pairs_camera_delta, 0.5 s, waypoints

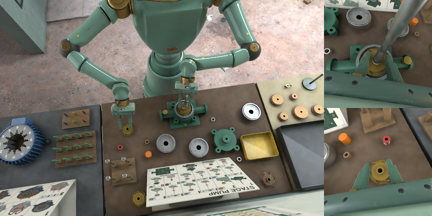R -187 94 1057, 5 92 40, -100 6 -1, 38. L 113 -11 1035, -7 91 41, -99 -10 6, 35. Base. Camera 1078, -2 -36 -93

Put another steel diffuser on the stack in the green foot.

R: position x=+0 y=+0 z=+0 | L: position x=+2 y=-13 z=-3 | base forward=+0 left=+0 turn_left=+0.0
